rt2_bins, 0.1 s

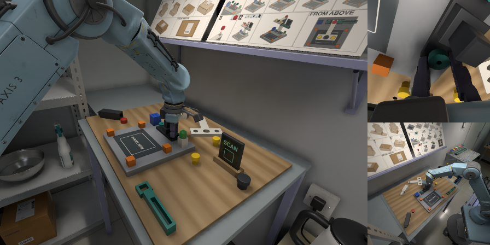R 592 -201 63, 0 -1 -100, 100 0 0, 27. Camera 43 -358 392, 87 19 -44, 24 -97 5

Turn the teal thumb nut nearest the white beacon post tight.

0 128 129 128 128 128 86 170
